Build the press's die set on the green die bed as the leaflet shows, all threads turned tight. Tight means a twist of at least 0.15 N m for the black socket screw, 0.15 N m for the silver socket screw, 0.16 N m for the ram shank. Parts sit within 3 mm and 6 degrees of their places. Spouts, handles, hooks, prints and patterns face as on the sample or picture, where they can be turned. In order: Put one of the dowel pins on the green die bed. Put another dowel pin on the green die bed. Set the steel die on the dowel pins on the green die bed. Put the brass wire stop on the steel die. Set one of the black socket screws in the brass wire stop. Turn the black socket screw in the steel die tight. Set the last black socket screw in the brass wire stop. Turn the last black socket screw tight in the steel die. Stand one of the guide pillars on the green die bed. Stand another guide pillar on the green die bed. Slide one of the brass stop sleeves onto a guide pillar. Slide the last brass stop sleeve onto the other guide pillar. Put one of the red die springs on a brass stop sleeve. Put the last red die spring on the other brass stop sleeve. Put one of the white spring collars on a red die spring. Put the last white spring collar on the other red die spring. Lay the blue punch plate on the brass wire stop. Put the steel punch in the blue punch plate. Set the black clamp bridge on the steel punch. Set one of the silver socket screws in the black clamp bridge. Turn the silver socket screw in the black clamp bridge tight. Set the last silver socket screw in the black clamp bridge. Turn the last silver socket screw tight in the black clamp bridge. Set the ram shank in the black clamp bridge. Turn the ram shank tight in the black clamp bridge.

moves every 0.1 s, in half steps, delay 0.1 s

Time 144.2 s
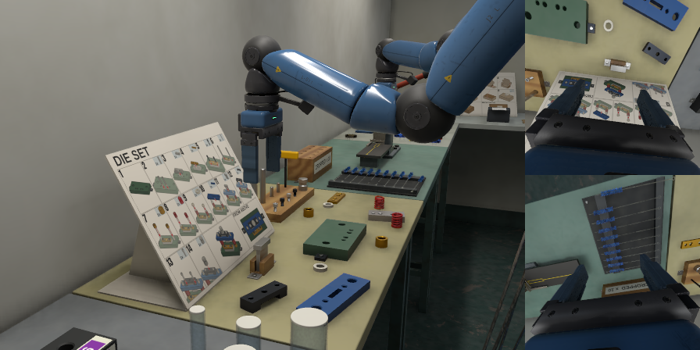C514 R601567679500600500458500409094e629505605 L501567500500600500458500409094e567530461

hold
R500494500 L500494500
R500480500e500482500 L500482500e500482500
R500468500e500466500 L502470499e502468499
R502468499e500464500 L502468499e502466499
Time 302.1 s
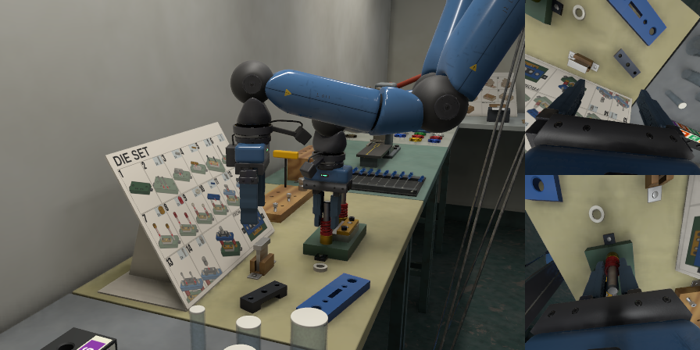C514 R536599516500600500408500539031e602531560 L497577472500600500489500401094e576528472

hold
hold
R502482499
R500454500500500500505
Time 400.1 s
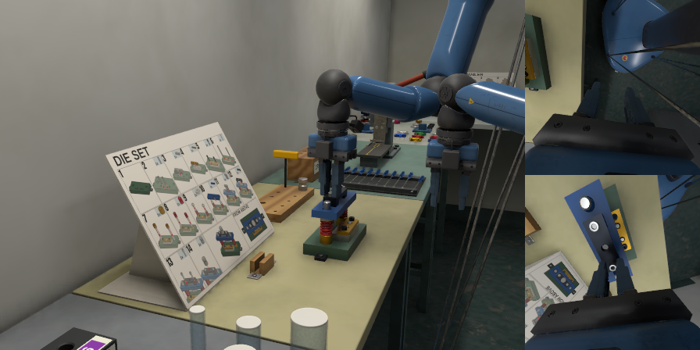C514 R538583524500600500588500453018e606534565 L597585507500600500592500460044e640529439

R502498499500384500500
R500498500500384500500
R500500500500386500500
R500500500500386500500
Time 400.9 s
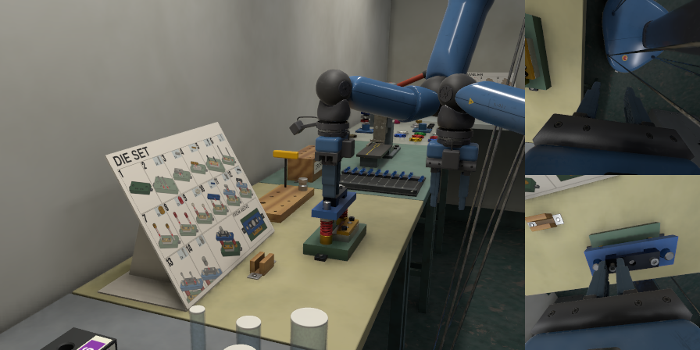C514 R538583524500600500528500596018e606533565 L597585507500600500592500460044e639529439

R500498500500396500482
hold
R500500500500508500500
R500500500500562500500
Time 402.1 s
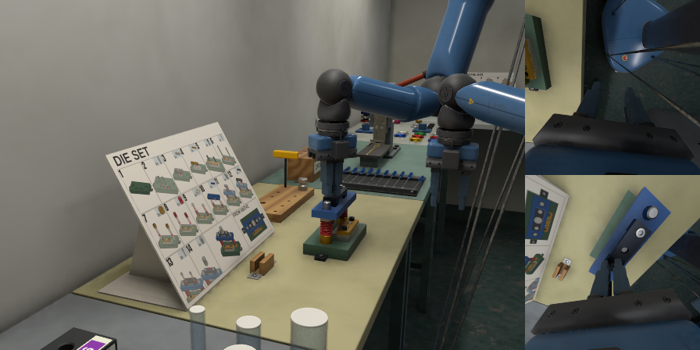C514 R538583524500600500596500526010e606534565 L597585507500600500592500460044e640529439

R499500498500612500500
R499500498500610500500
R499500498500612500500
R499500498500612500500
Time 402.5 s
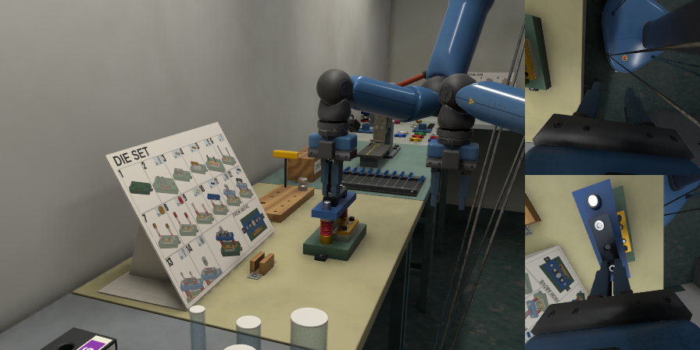C514 R539583524500600500583500444010e606534565 L597585507500600500592500460044e640529439

R499500498500612500500
R497500499500610500500
R497500499500610500500
R497500499500612500500
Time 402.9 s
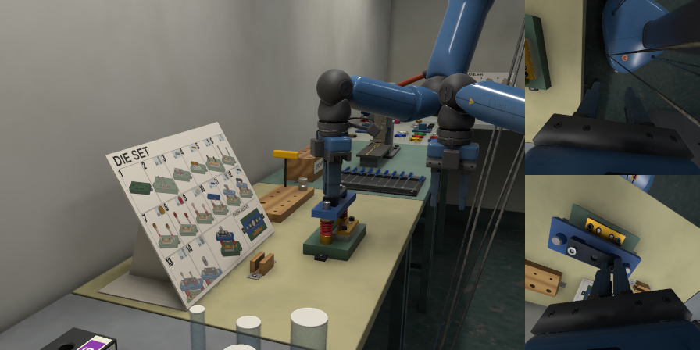C514 R539583524500600500513500401010e606534565 L597585507500600500592500460044e640529439

R497500499500612500500
R498500501501612502500
R498500501501612502500
R498500501500614500500
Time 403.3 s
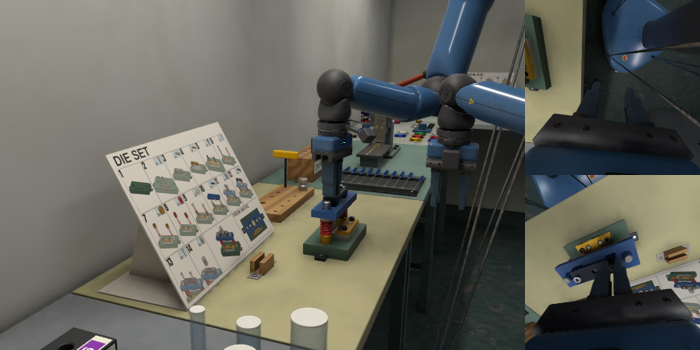C514 R538583524500600500434500425012e606533565 L597585507500600500592500461044e640529439

R500500500500606500500
R500500500500566500500
R500500500500522500500
hold
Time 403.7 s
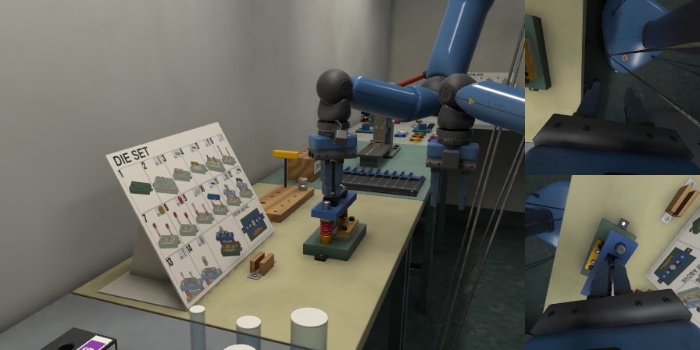C514 R538583524500600500403500477011e606533565 L597585507500600500592500460044e639529439

hold
R499500498500538500500
R499500498500570500500
R500500500500550500500
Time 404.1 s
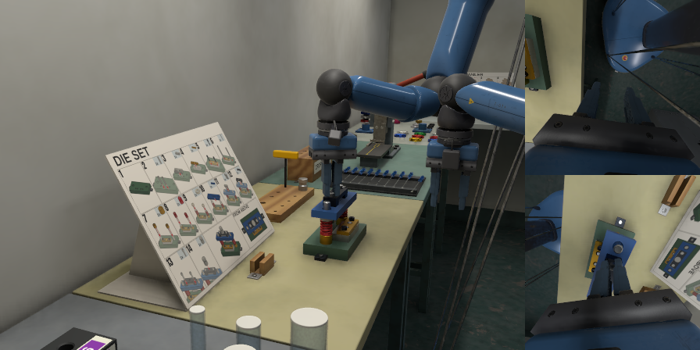C514 R538583524500600500400500497011e606533565 L597585507500600500592500460044e639529439

hold
R500500500500506500500
hold
hold
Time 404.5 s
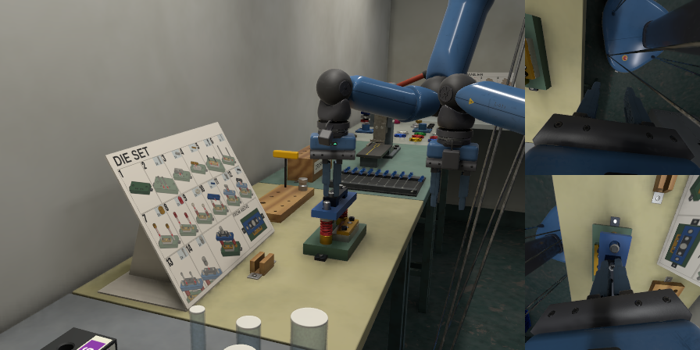C514 R538583523500600500401500511011e606533565 L597585507500600500592500460044e640529439

R500500500500502500511
hold
hold
hold
R499496503500500500524
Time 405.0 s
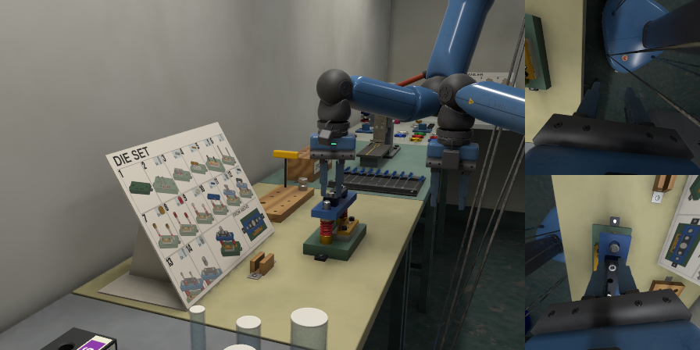C514 R538583523500600500401500512022e606533565 L597585507500600500592500460044e639529439

R500480507500494500500
R500464519500488500500
R497468549500484500500
R493480581500480500500
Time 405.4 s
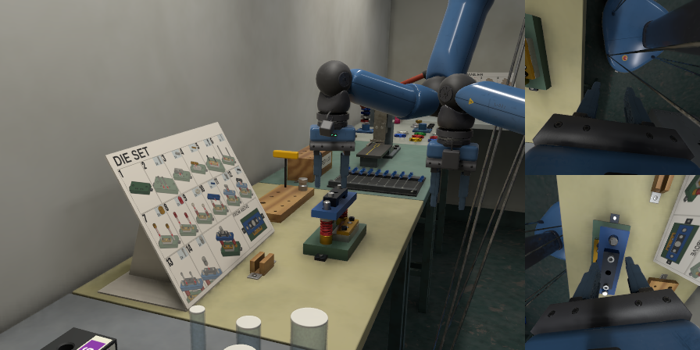C514 R538578527500600500400500505046e606534565 L597585507500600500592500460044e639529439

R491490604500480500500
R491496616500480500500
R491498620500478500500
R491500620502478499500
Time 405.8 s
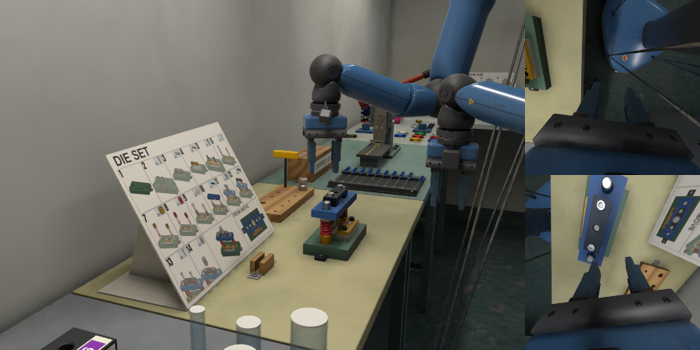C514 R536576550500600499401500489046e610536572 L597585507500600500592500460044e640529439

R490502618503480501500
R489502617503480501500
R490504618502478499500
R490508618500478500500
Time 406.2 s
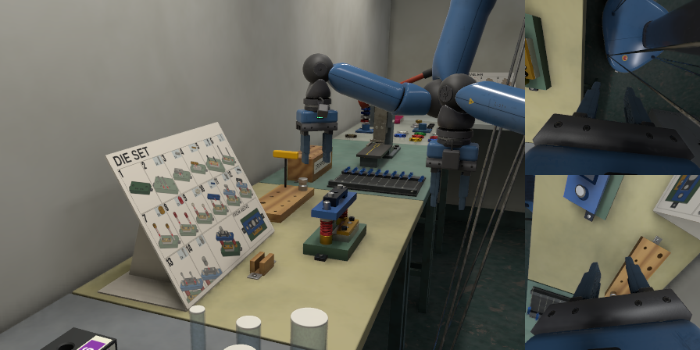C514 R534576577500600500404500473046e612536578 L597585507500600500592500460044e640529439

R489516619501480502500
R489524617503480501500
R490534614502480499500
R491542611502478499500
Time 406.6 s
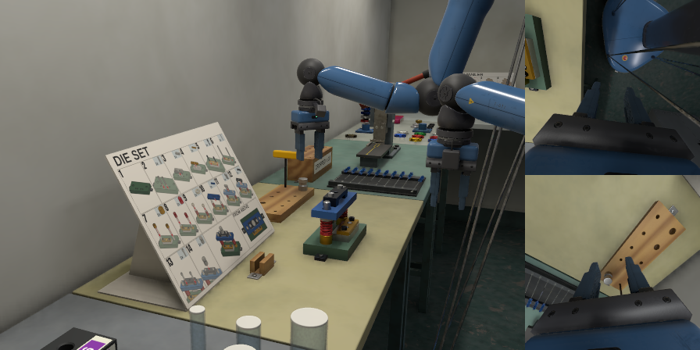C514 R532581603500600499409500458046e610536584 L597585507500600500592500460044e640529439

R492550601503478501500
R493554584501480502500
R495550553501482502500
R497540525503486501500
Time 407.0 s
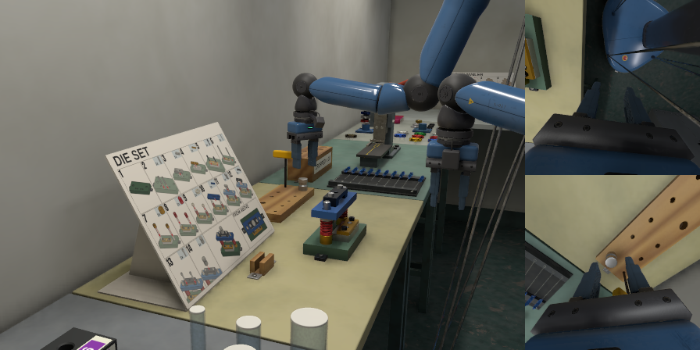C514 R531592623500600499417500444046e604533591 L597585507500600500592500460044e640529439

R498522508503492501500
hold
hold
hold
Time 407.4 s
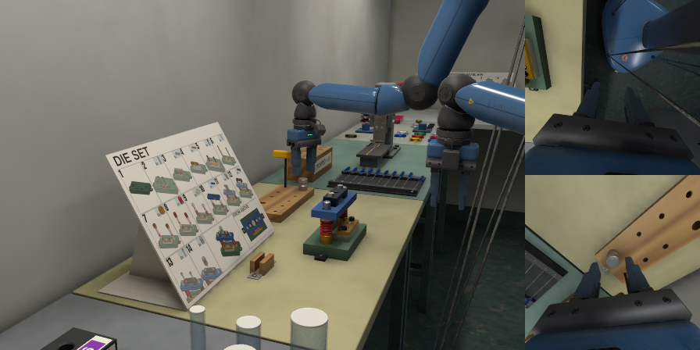C514 R531596625500600500420500440046e603533592 L597585507500600500592500460044e640529439

hold
hold
R498514501
R500526500
R500526500
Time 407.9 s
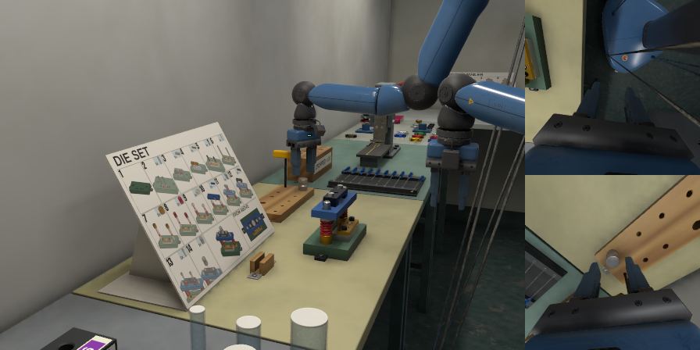C514 R530597625500600500420500440046e603533592 L597585507500600500592500460044e639529439

R500520500500500500460
R500512500500500500460
R500504500500500500460
hold
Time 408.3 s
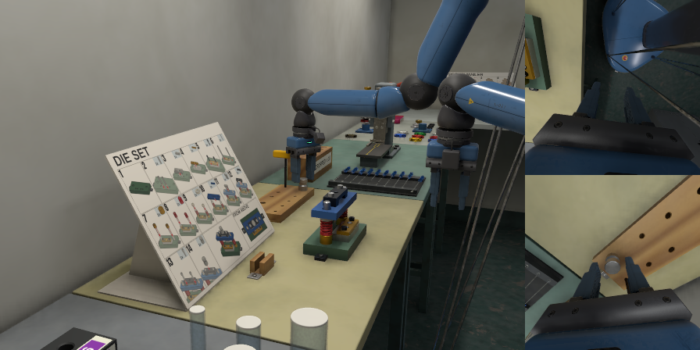C514 R530602625500600500420500440046e603533592 L597585507500600500592500460044e639529439

R502498499500500500460
R502498499500500500471
R500496500
R498478497
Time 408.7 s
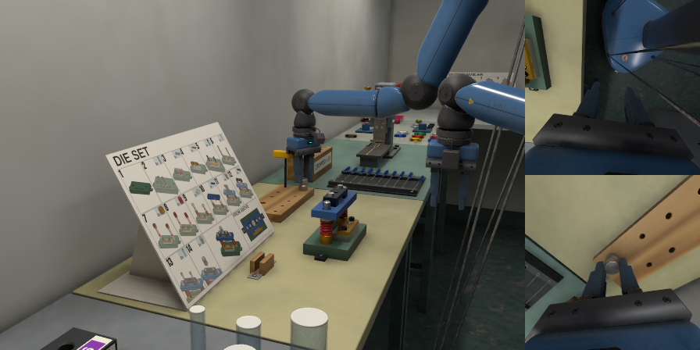C514 R530602625500600500420500440027e603533592 L597585507500600500592500460044e640530439

R498458489
R490450461
R483450431500498500500
R479458412500484500500
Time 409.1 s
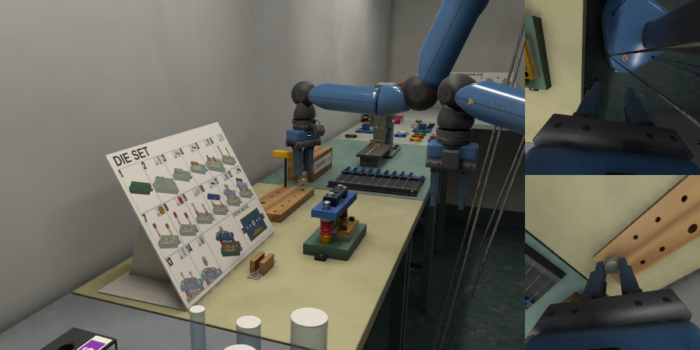C514 R529595621500600500420500440027e604533591 L597585507500600500592500460044e640529439

R478468403500464500500
R480476409499430498500
R483480422497402499500
R487480428498390501500
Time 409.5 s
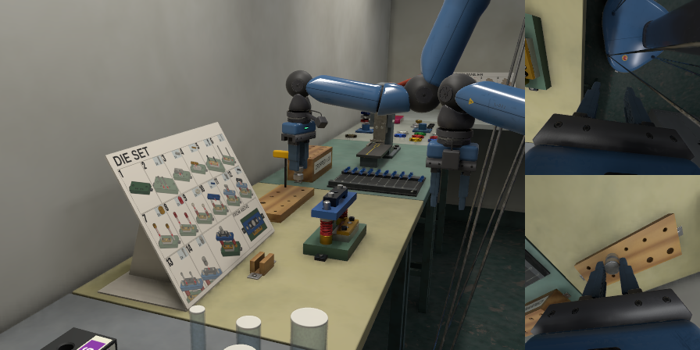C514 R525587601500600501442501419027e603534585 L597585507500600500592500460044e639530439

R489480429500388500500
R495478426500388500500
R499478426500390500500
R505478427500390500500
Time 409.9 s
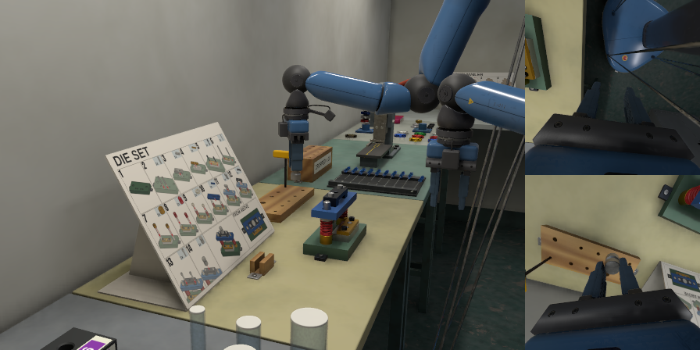C514 R522583585500600500523500403027e602533581 L597585507500600500592500460044e639530439

R510478428499388498500
R516480430499388498500
R521480431500388500500
R527478432498388501500
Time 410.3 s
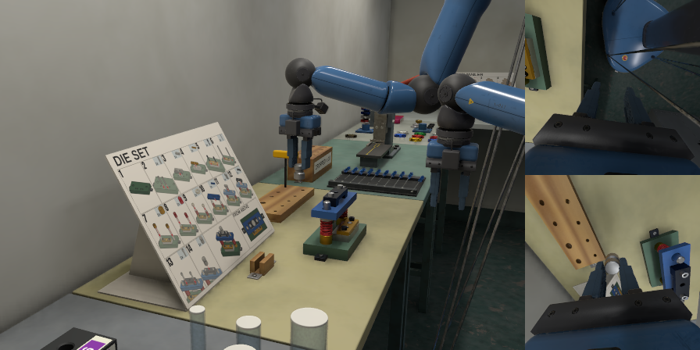C514 R524578568500600500589500454027e603534576 L597585507500600500592500460044e639529439

R531478432497390499500
R534480433500390500500
R535480434500388500500
R535480434500388500500
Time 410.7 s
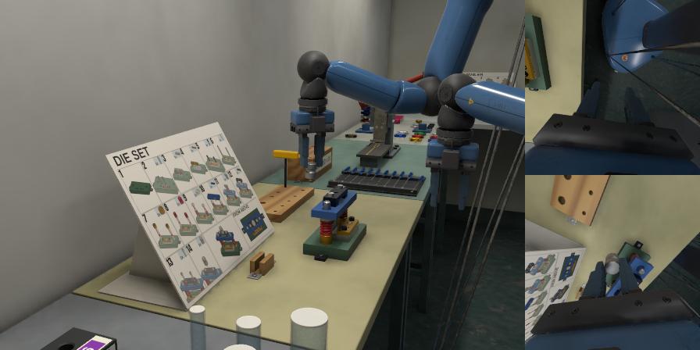C514 R531574553500600500593500538027e606534573 L597585507500600500592500460044e640529439

R535482434500388500500
R535488434499388498500
R531494439499390498500
R522508456500400500500
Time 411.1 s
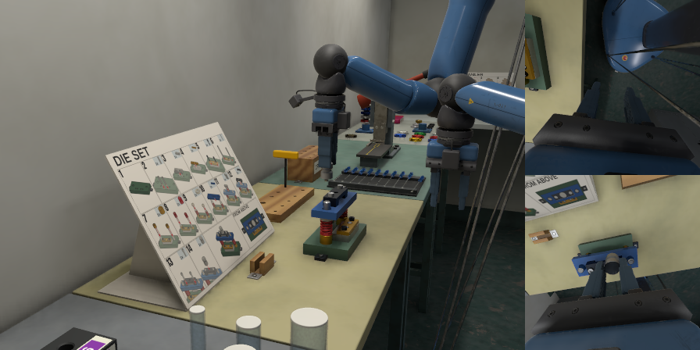C514 R539570538500600500531500595027e609535569 L597585507500600500592500460044e640530439

R513520476498416501500
R505516490497450499500
R500506500500484500500
R499500503
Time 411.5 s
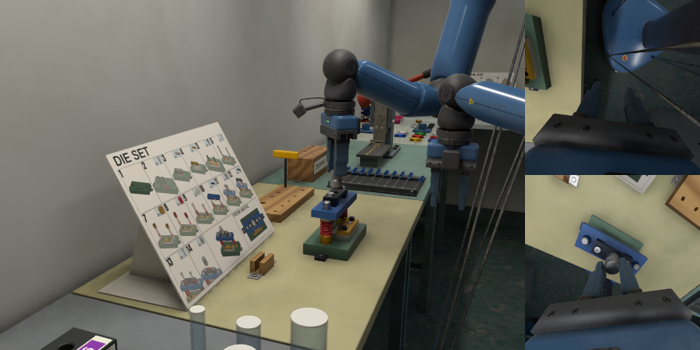C514 R542573531500600500471500596027e610535568 L597585507500600500592500460044e639530439

R500498500500500500500
hold
R502500499
R503502501
R501508502
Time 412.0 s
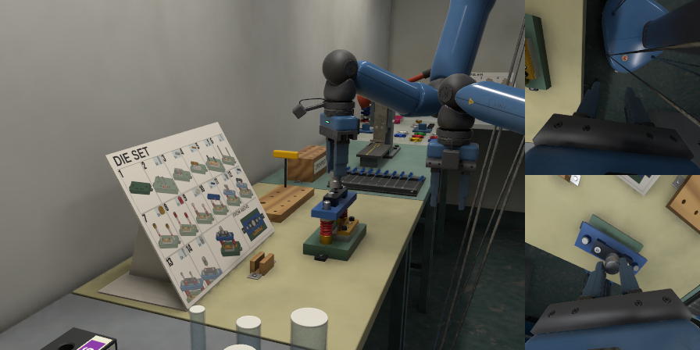C514 R542574531500600500470500595027e610535568 L597585507500600500592500460044e639529439

R498514501
R500510500
R500502500
hold
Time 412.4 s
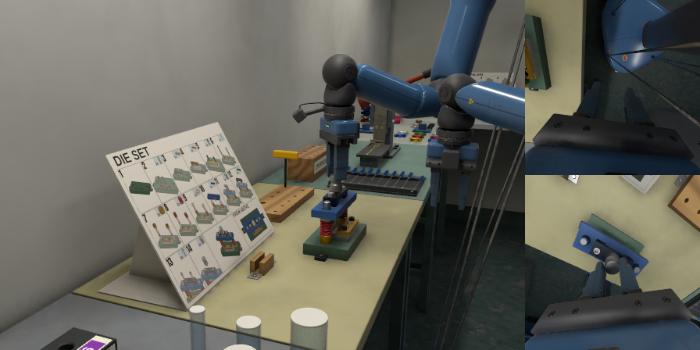C514 R542576532500600500470500595027e611535569 L597585507500600500592500460044e640529439

hold
R498500501500546500500
R498500501500594500500
R498500501500608500500
